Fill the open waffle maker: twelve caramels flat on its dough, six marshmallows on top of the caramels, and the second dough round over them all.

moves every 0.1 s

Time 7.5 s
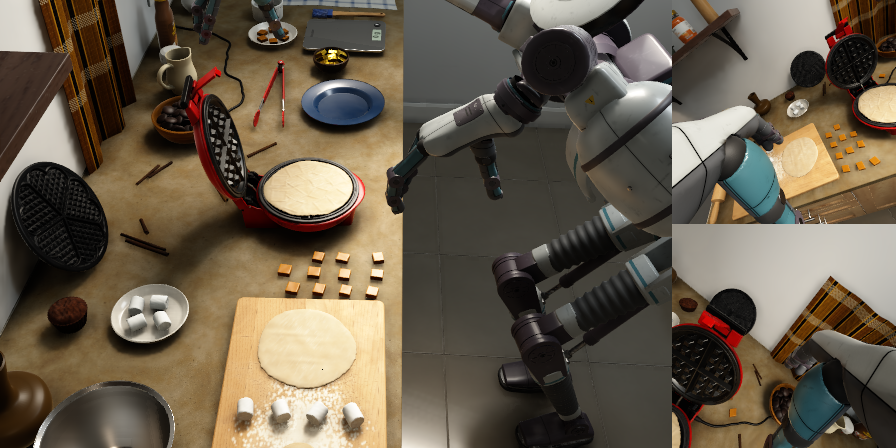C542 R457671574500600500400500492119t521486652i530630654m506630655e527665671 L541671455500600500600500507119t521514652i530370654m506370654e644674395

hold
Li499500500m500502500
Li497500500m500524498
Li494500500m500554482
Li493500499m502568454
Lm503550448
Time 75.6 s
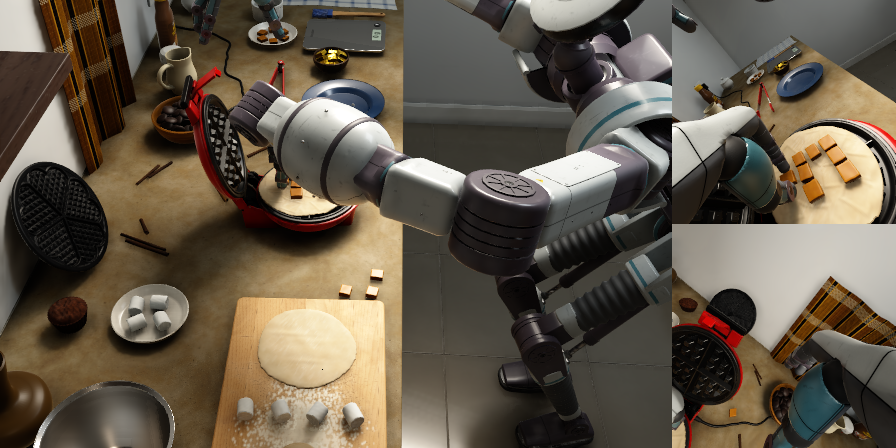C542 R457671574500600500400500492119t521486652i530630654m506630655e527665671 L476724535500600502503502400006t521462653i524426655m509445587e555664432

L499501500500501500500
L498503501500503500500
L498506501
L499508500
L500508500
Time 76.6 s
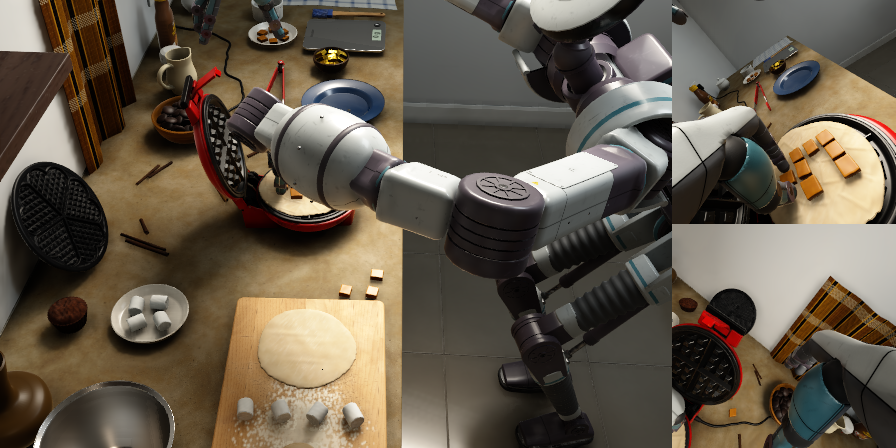C542 R457671575500600500400500492119t521486652i530630654m506630655e527665671 L475728535500600502500502400008t521463654i524425655m509445587e553666433

Lt500501500i500499500
Lt500504500i499497500
Lt500505500i499493500m500500502
Lt500503500i499494500m500500503
Lt501500500i500497500m500501504
Lm500500503
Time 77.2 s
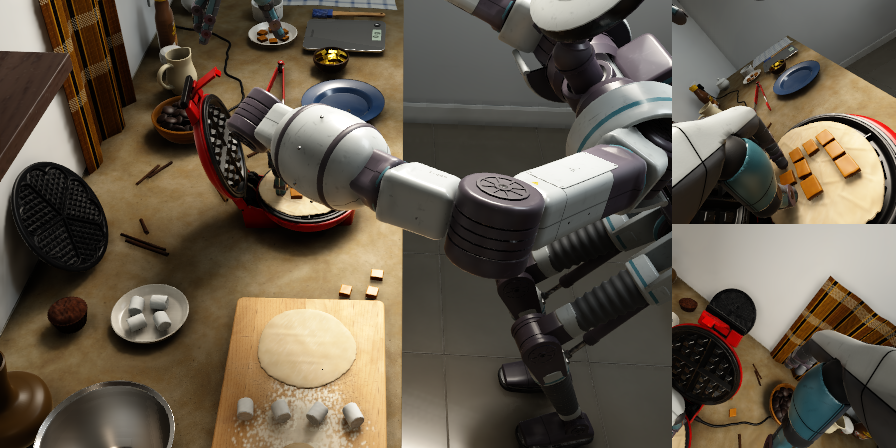C542 R457671575500600500400500492119t521486652i530630654m506630655e527665671 L475728535500600502500502400015t521467654i523419655m509446590e553666433

Lt500498500m500500502
Lm500500502
L500495500
L501489499
L506483493500495500500t500502500i499498500
L514482485500489500500
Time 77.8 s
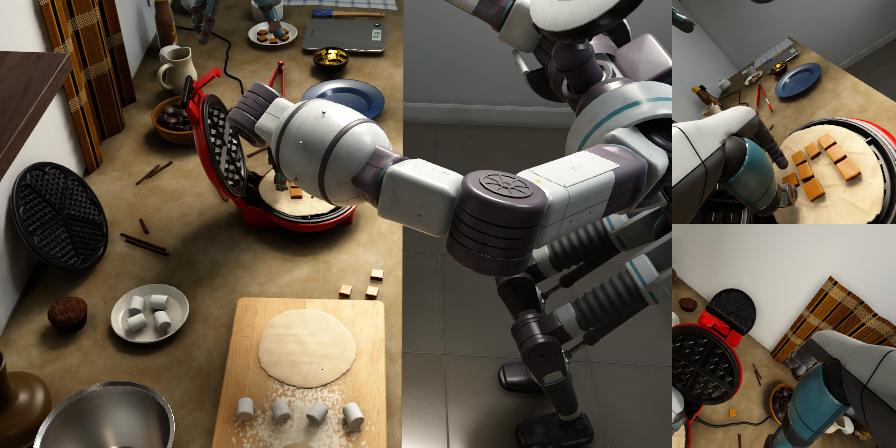C542 R457671575500600500400500492119t521486652i530630654m506630655e527665671 L476724534500600502502502400013t521465654i523418655m509446593e555664432

L525487473500481500500
L533494465500476500500
L537501460500471500500i500500499
L537504460501468500500e565494461
L537507461500466500500e565498465
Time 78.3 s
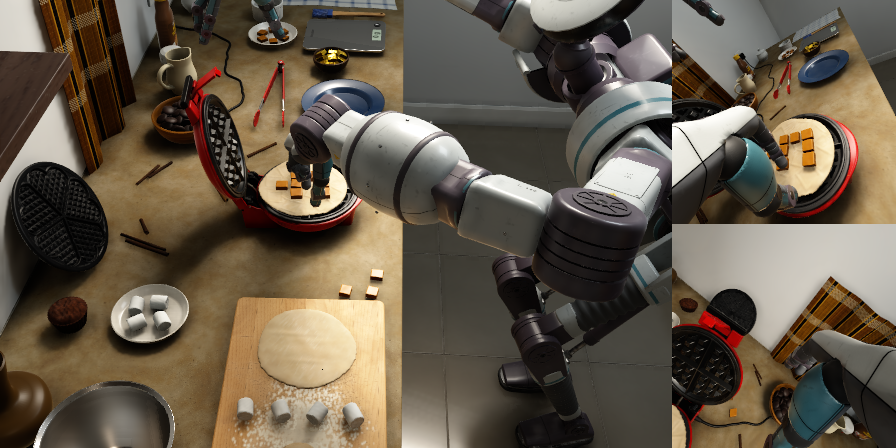C542 R457671574500600500400500492119t521486652i530630654m506630655e527665671 L492722517499600502546502411015t521467654i523417655m509446593e582658414

L537508462500465500500
L537509462500465500500
L537511462500466500500
L536514463500467500500
L534516464499469499500e543533480
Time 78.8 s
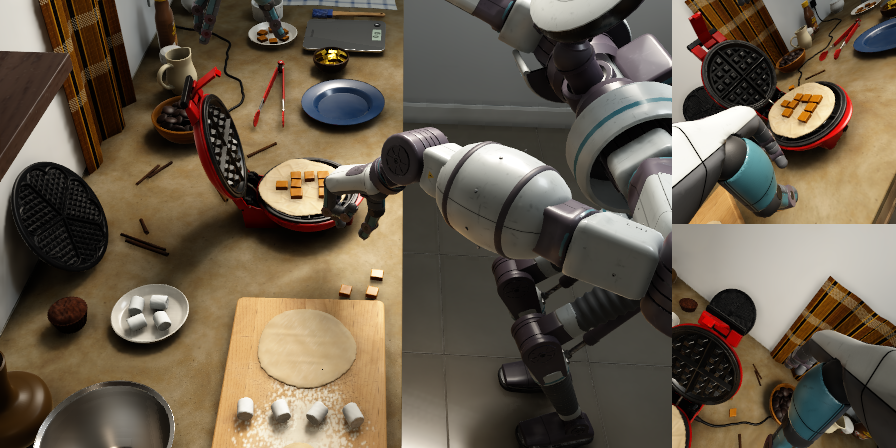C542 R457671575500600500400500492119t521486652i530630654m506630655e527665671 L509727500498600502585503448015t521467654i523417654m509446593e613664400

L528519469499475499500
L521521475499481499500
L512520485499488499500
L506517493498493499500
L502510497498497499500
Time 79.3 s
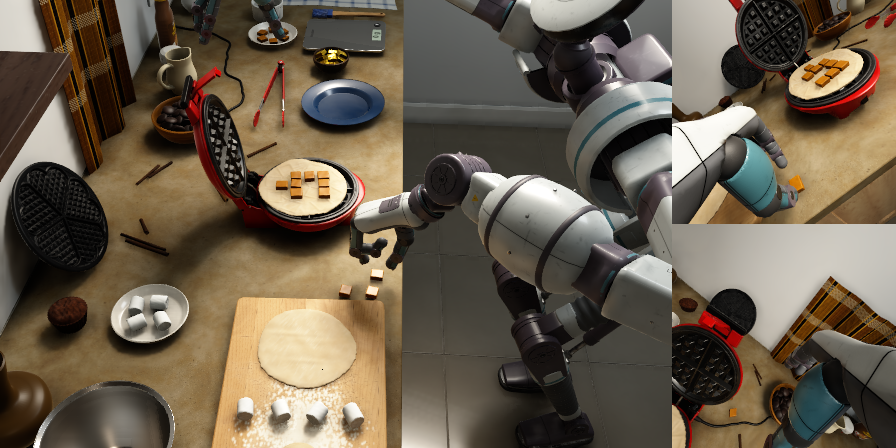C542 R457671574500600500400500492119t521486652i530630654m506630655e527665671 L521737488497600501598503482015t521467654i523417654m509446593e624678395

L500504499
hold
hold
L500506501500502500500
L501512502500504500500
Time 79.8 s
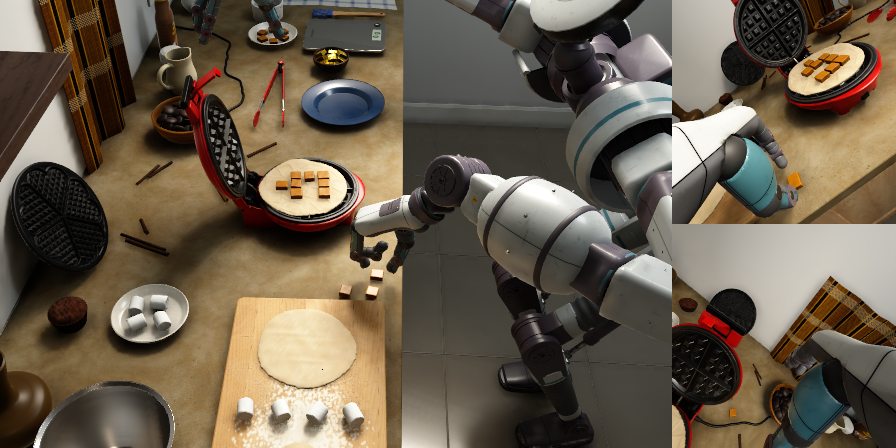C542 R457671575500600500400500492119t521486652i530630654m506630655e527665671 L521738487498600501598502482015t521467654i523417654m509446593e624678395

L501514501
L500511500t500497500
L500507500t500494500i500504501
hold
L500501500t500494500i500505500
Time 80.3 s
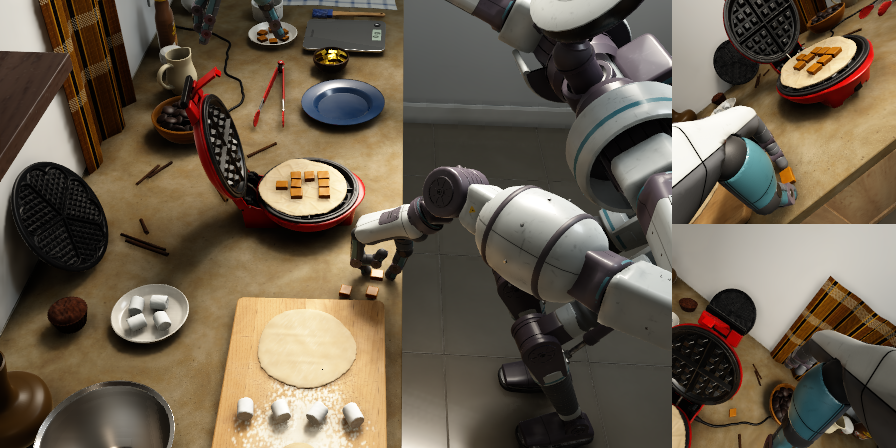C542 R457671575500600500400500492119t521486652i530630654m506630655e527665671 L521743488498600501598502479010t521463654i523420655m509446593e624679394

Lt500494500i501506500
Lt500494500i501507500
Lt501496499i501505499m500500499
L500501500m500500497
L500496500m500500496
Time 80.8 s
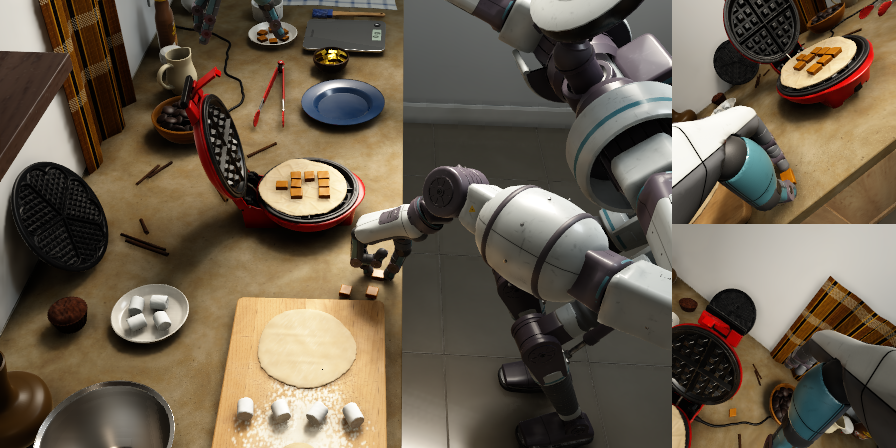C542 R457671575500600500400500492119t521486652i530630654m506630655e527665671 L521743488498600501598502479007t521461654i524423656m509446592e624679394

L499490500500501500500i500503499m500500496
L495481505500506500500
L491475512500513500500
L485473520500519500500
L480476525500523500500m500500498e474472511
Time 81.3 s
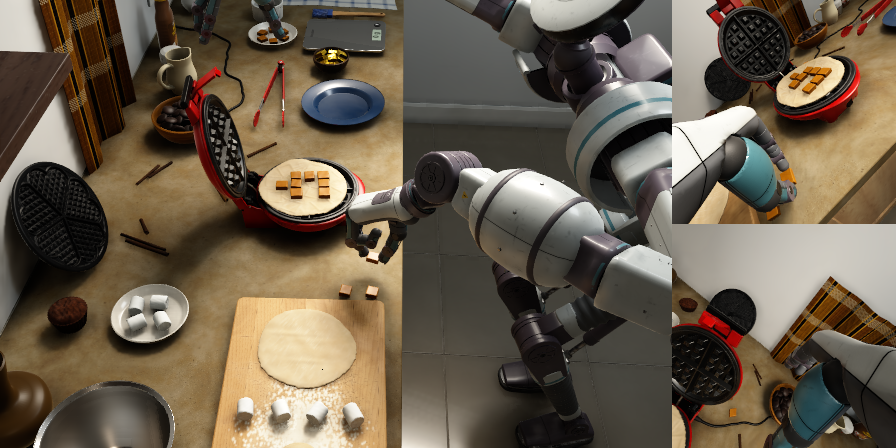C542 R457671574500600500400500492119t521486652i530630654m506630655e527665671 L518733492498600501593502463007t521461654i523423655m509446588e620672396

L477480528500527500500
L477482529501529500500
L476483529501530500500
L476485530501531500500
L475488531501531500500
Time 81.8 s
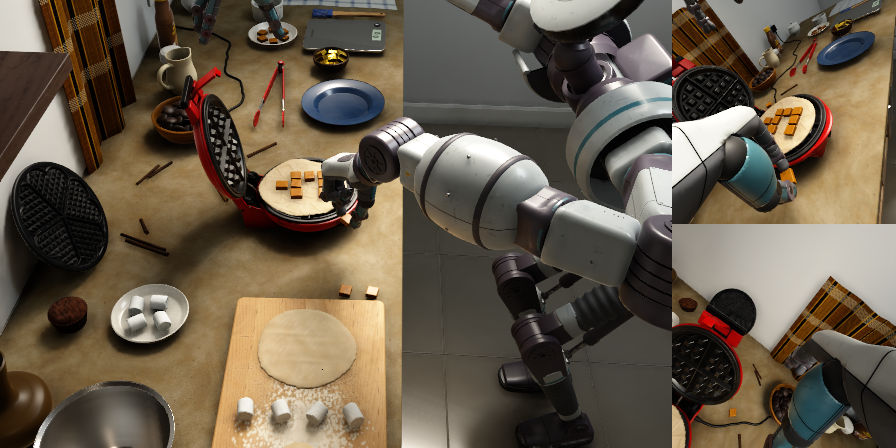C542 R457671574500600500400500492119t521486652i530630654m506630655e527665671 L506724507499600501563502423007t521461654i523423655m509446586e601659405

L475490531501531500500
L474493531500530500500
L474495531500528500500
L476500531501524499500
L478505528501520499500
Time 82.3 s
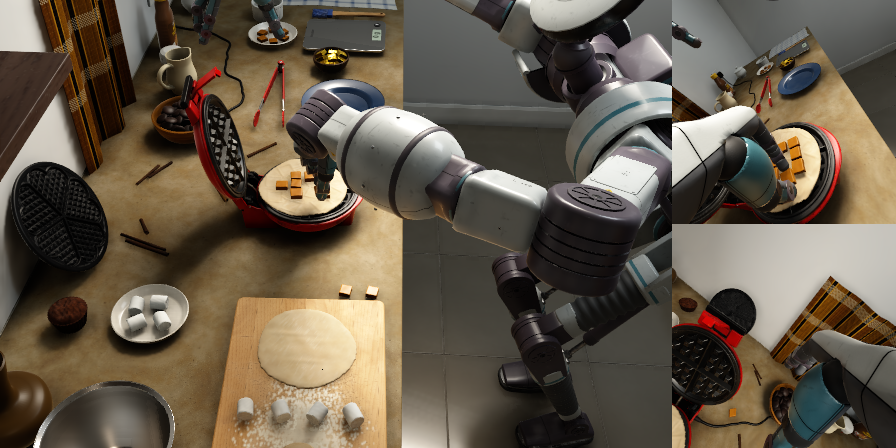C542 R457671575500600500400500492119t521486652i530630654m506630655e527665671 L493720523500600502517502402007t521461654i523423655m509446586e575658418

L485511519500514500500
L492512509500509501500
L498508502
hold
hold
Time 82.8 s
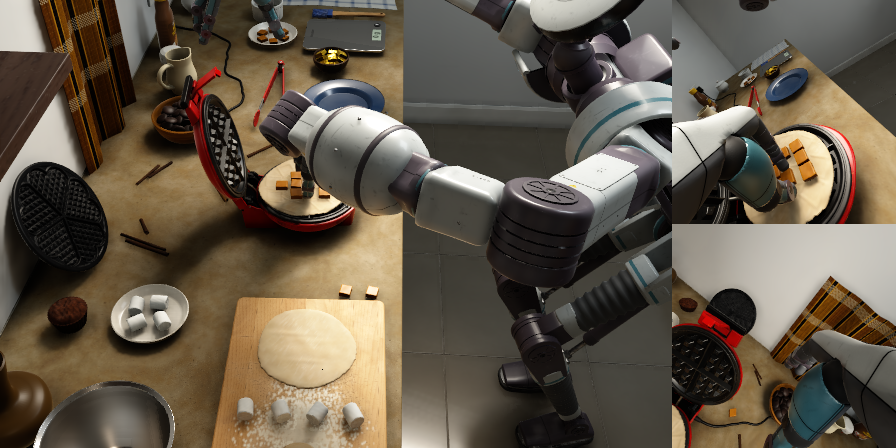C542 R457671574500600500400500492119t521486652i530630654m506630655e527665671 L489725528500600502503502400007t521461654i523423655m509446586e566660424

hold
L501501502500498500500
L502502502500496500500
L502505502500496500500
L501507501
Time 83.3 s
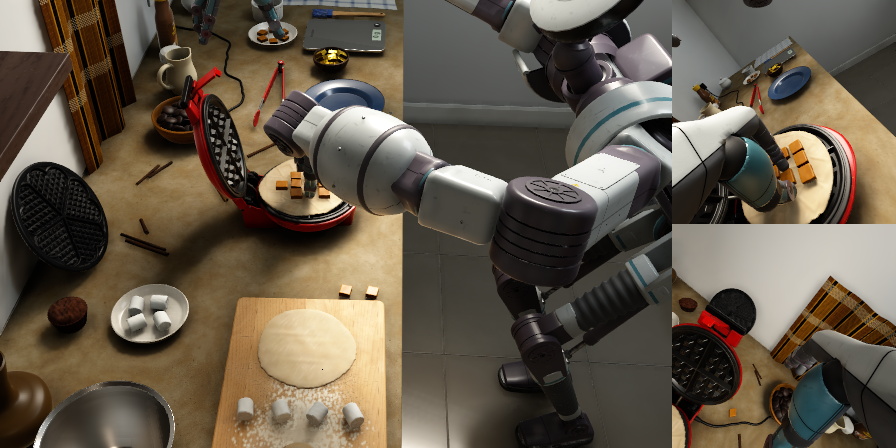C542 R457671575500600500400500492119t521486652i530630654m506630655e527665671 L489725529500600502507502400007t521461654i523423655m509446586e567660423

L500508500
L499507500t500497499i500502499
Lt500499500i500501500
L500501500t500501500i500499500
hold
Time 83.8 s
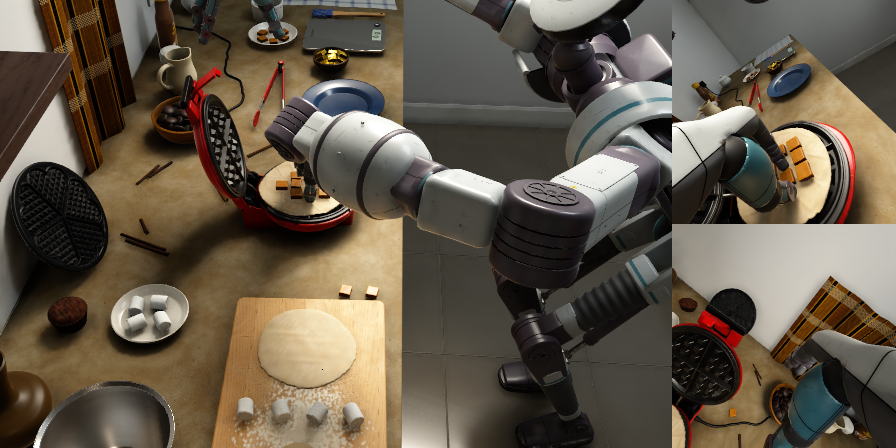C542 R457671575500600500400500492119t521486652i530630654m506630655e527665671 L489728529500600502507502400008t521462654i523422655m509446586e566661423

Lt500501500i500499500
Lt500501500i500499500
Lt500504500i499497500
Lt500504500i499496500m500500502
Li500497500m500500503
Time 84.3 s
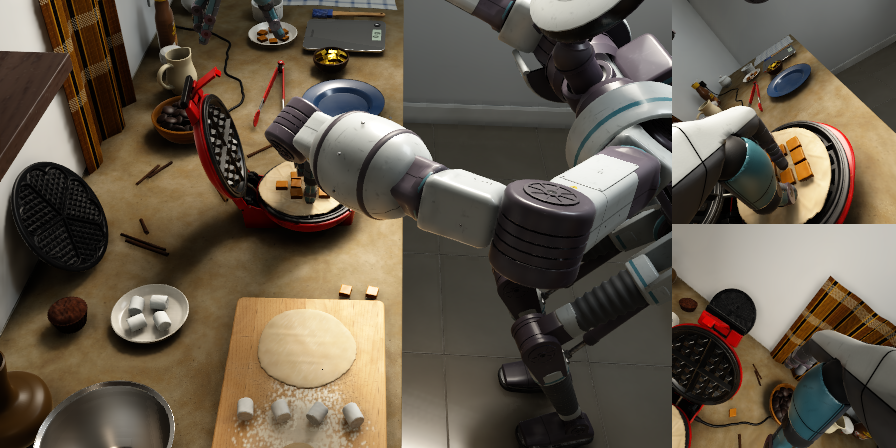C542 R457671575500600500400500492119t521486652i530630654m506630655e527665671 L489728529500600502507502400011t521465654i523420655m509446586e566661423

Lt501500499m500501504
Li500500499m500500503
Lm500500503
L500499500i500501500
L500495500m499499502
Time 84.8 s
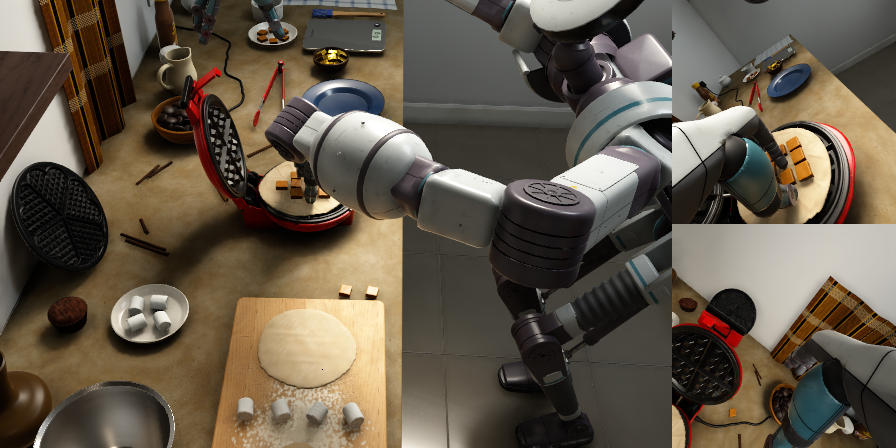C542 R457671575500600500400500492119t521486652i530630654m506630655e527665671 L489728529500600502507502400013t522465653i523418655m509446592e566661423

L501489498500499500500
L503484491500495500500e512497492
L507483481500489500500
L511490467500480500500
L515499456500473500500
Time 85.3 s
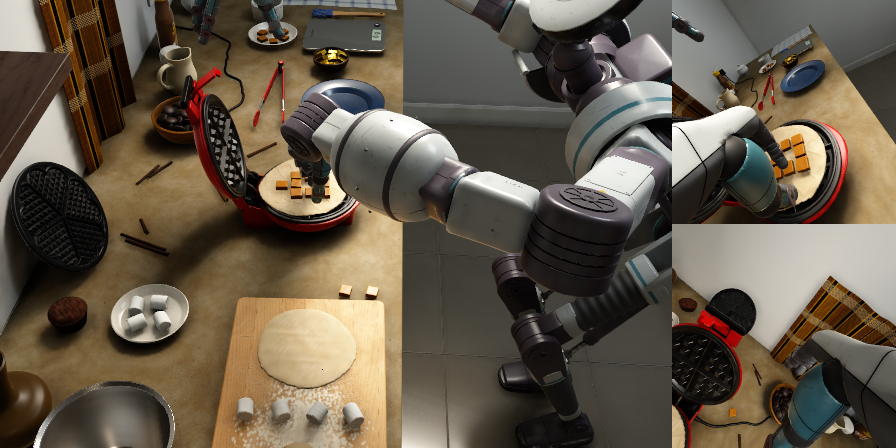C542 R457671575500600500400500492119t521486652i530630654m506630655e527665671 L492722519499600502528502404013t522465653i523419655m508445593e576658417

L517507451500469500500
L517510451500467500500
L516511452500465500500
L516511453500464500500e553511477
L516512453499466500500
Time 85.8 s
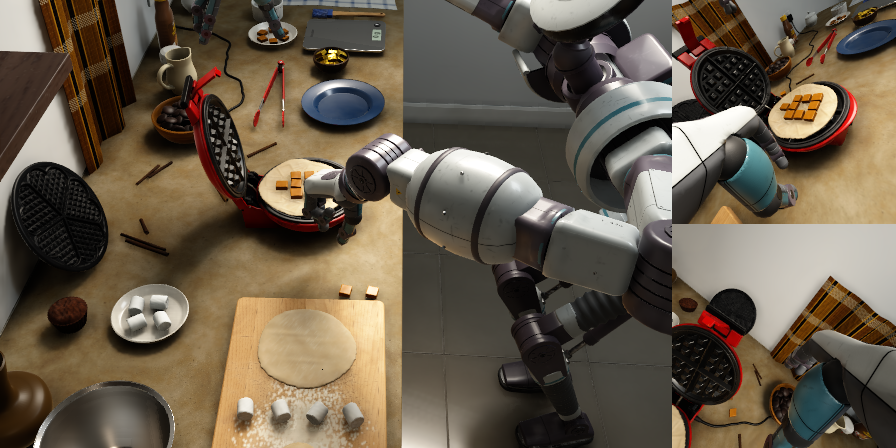C542 R457671575500600500400500492119t521486652i530630654m506630655e527665671 L501727494499600503578503437013t522465653i523419655m508445593e605661403

L516514453499468500500
L514518460499473500500
L511520469499479500500
L506519481498487500500
L502516491498493500500
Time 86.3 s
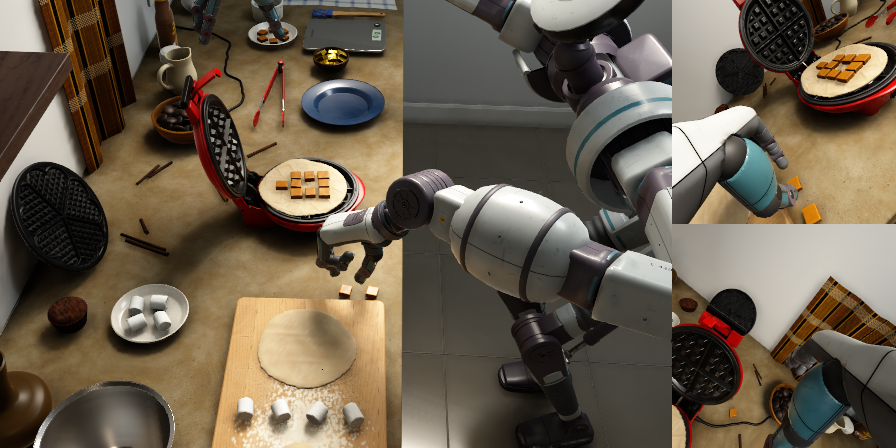C542 R457671574500600500400500492119t521486652i530630654m506630655e527665671 L507736479498600502595503470013t522465653i523419655m508445593e621672396

L500510498
hold
hold
hold
L500507499
L499513499
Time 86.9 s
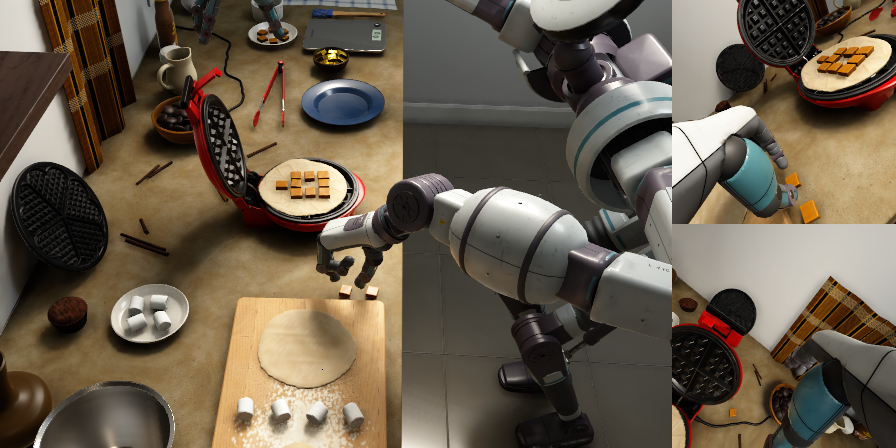C542 R457671575500600500400500492119t521486652i530630654m506630655e527665671 L507738478498600501596502471013t522465653i523419655m508445593e620673396

L499514499
L500510500t500499500i500503499
L500506500t500496501i501506500
L500503500t500496500
L500501500t499496500i500504500
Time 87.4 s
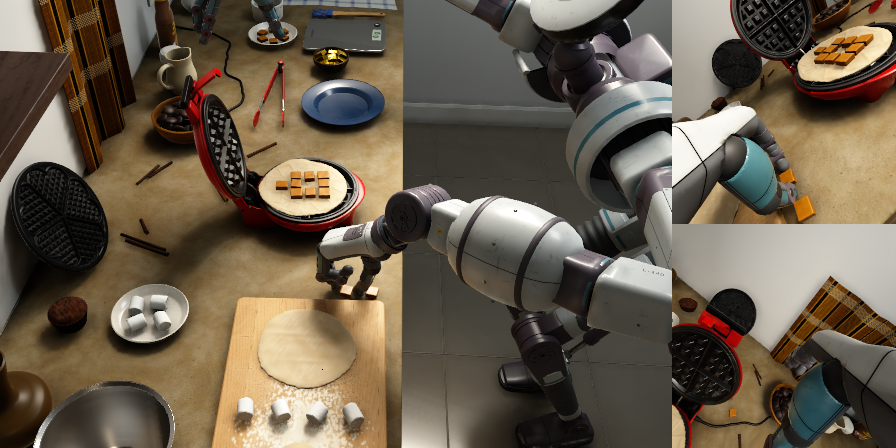C542 R457671575500600500400500492119t521486652i530630654m506630655e527665671 L506743478498600501596502471009t522463654i524423655m508445593e620674396

Lt499494500i500506500
L500501500t500499500i500502500
Lt500497499i500504499m501500498
L500501500m501500496
L500496500
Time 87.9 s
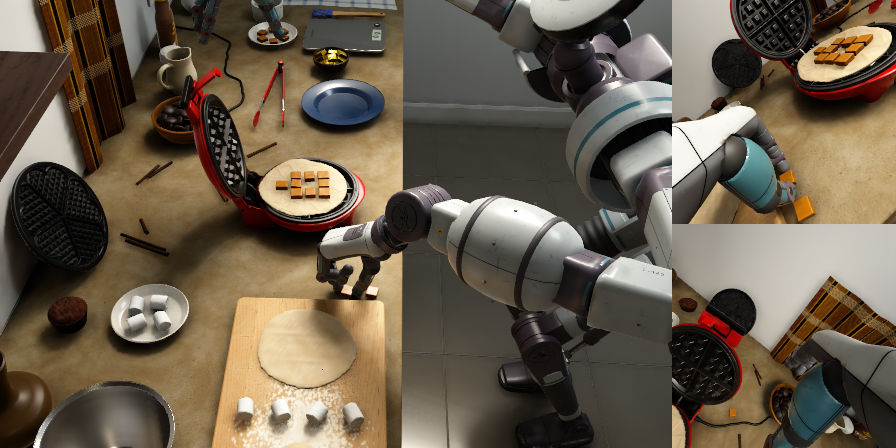C542 R457671575500600500400500492119t521486652i530630654m506630655e527665671 L507743478498600501596502471006t521462653i524425655m509445591e620674396

L500489501m500500496
L497480507500498500500
L494474515500496500500e487480507
L489472529500494500500
L484473542500492500500
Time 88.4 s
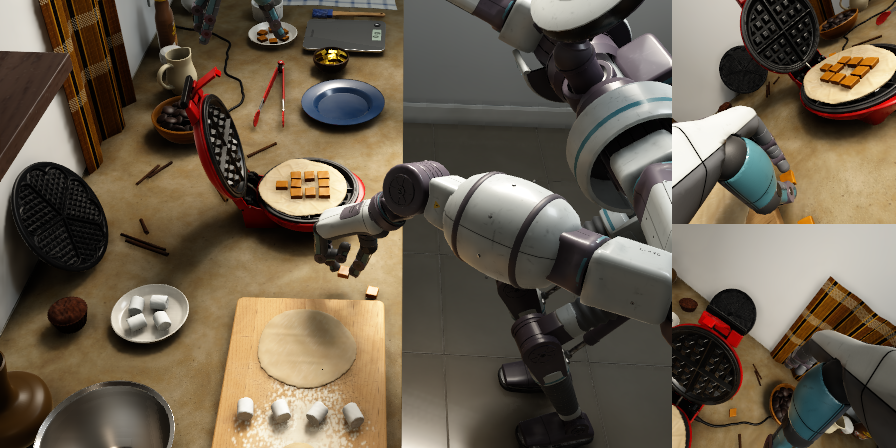C542 R457671574500600500400500492119t521486652i530630654m506630655e527665671 L505735482498600501597502475006t521462653i524425655m509445587e615666399

L481474551500489500500
L480476554500488500500
L480480555500488501500e450452544
L481484554500489501500e453458546
L483492547500492501500e459469542
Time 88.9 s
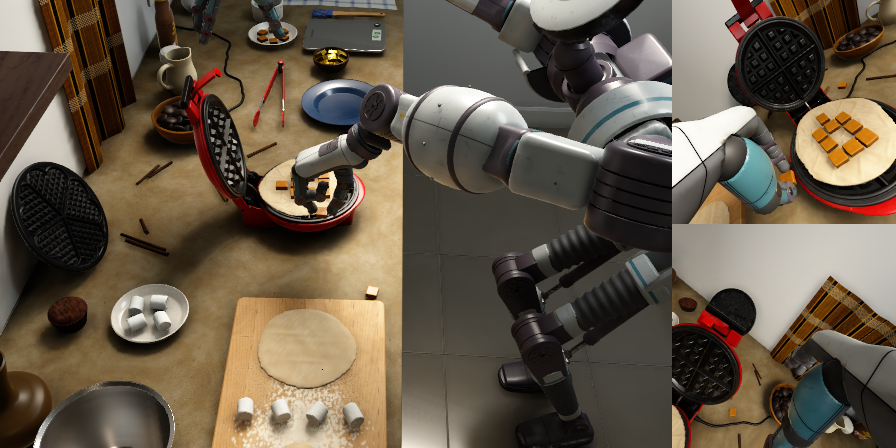C542 R457671575500600500400500492119t521486652i530630654m506630655e527665671 L494722511498600500600502496006t521462653i524425655m509445587e590639420

L486498537500494500500
L492506523501496500500
L496510511
L499508502
L500504499500500501500
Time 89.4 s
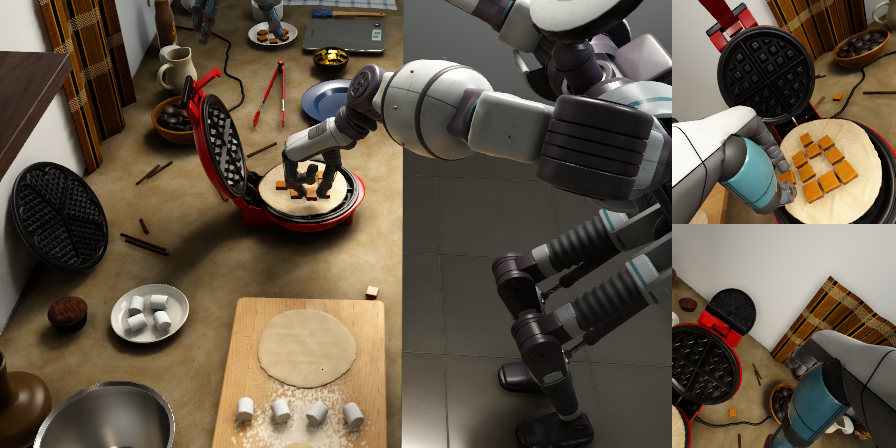C542 R457671575500600500400500492119t521486652i530630654m506630655e527665671 L490724522498600500600502502006t521462653i524425655m509445587e579633431

hold
L500500500
hold
hold
L499501500500497500500e496503500
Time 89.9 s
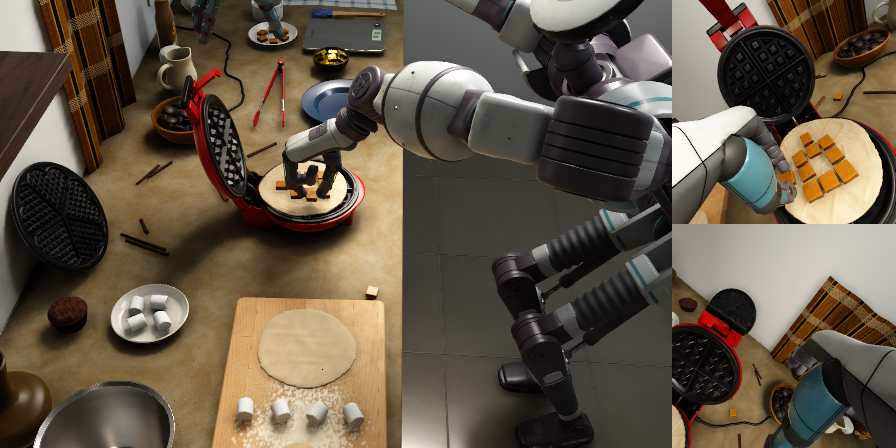C542 R457671575500600500400500492119t521486652i530630654m506630655e527665671 L490725522498600500600502502006t521462653i524425655m509445587e579633431

L498502500500494500500e492506501
L497506500500495500500e491510499
L498508501e492512497
L500508500e495509497
L500505500t501498499i500502499e497505498
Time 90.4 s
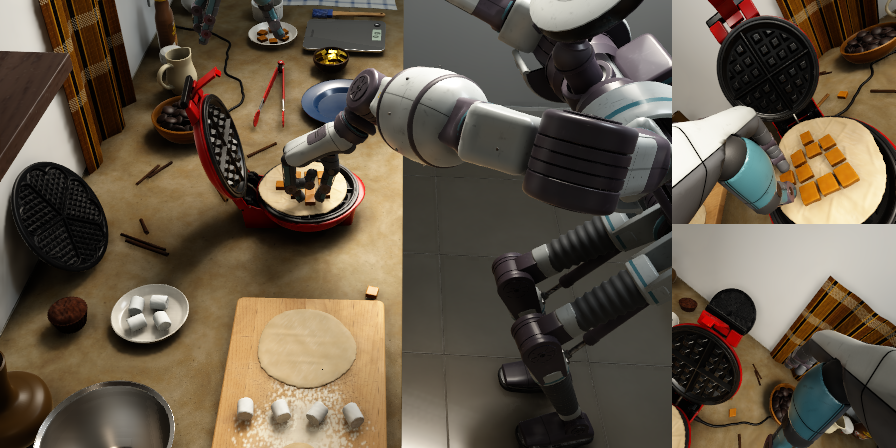C542 R457671575500600500400500492119t521486652i530630654m506630655e527665671 L489727522498600500600502508006t521462653i524425655m509445587e575637430

Lt500499500i500501500
Lt500501500i500499500
L500500500
Lt500501500i500499500
Lt500501500i500499500
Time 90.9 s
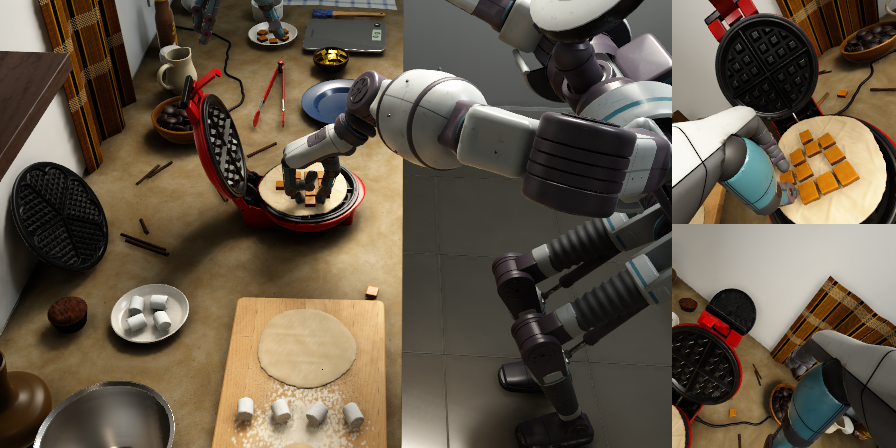C542 R457671575500600500400500492119t521486652i530630654m506630655e527665671 L489728522498600500600502508008t521463653i524424655m509445587e575638430

Lt500503500i499497500
Lt500504500i499495500m500500501
Lt500502500m500500502
Lt501499500m500500503
L500499500m500500503
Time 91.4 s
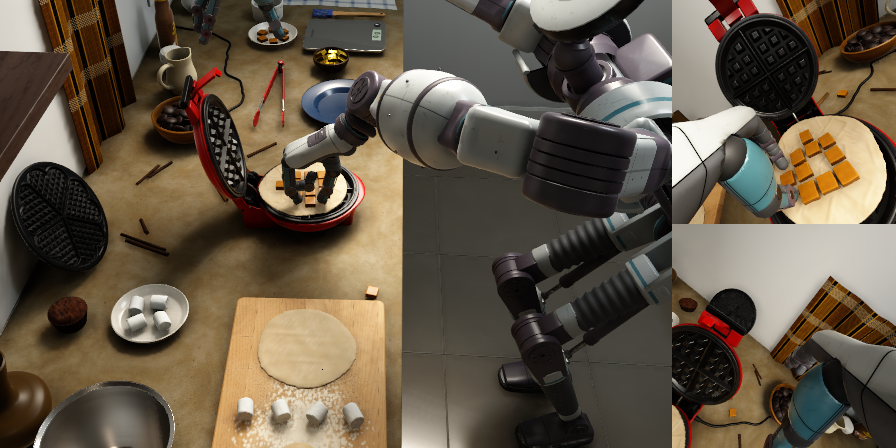C542 R457671575500600500400500492119t521486652i530630654m506630655e527665671 L489728522498600500600502508014t521466653i523419655m509445589e575638430

L500495500t500499500m500500503
L501489499
L506484492500501500500m500500502
L511483483500503500500
L519492470500506500500
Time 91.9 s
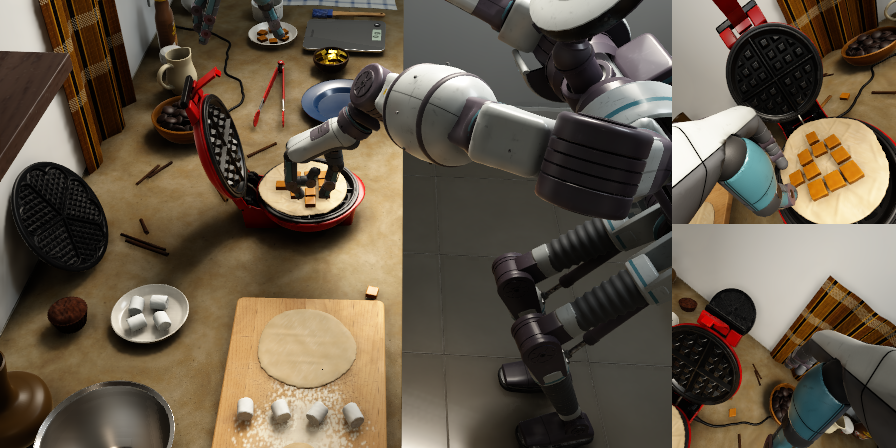C542 R457671575500600500400500492119t521486652i530630654m506630655e527665671 L491722519497600500600503506013t521465653i523419655m509445592e580637426

L524502461500509499500
L527509456500510499500
L527511456500511499500e549543456
L527512457500511500500
L527512458500511500500
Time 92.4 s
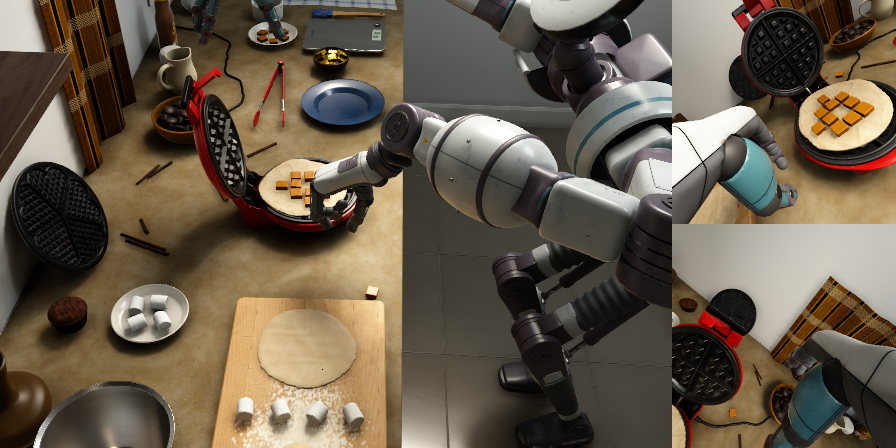C542 R457671574500600500400500492119t521486652i530630654m506630655e527665671 L505726498497600500599503488013t521465653i523419655m509445593e605656405

L528512458500511499500
L527514459500510499500
L523517464500508499500
L517519472500506499500
L510519483499504499500
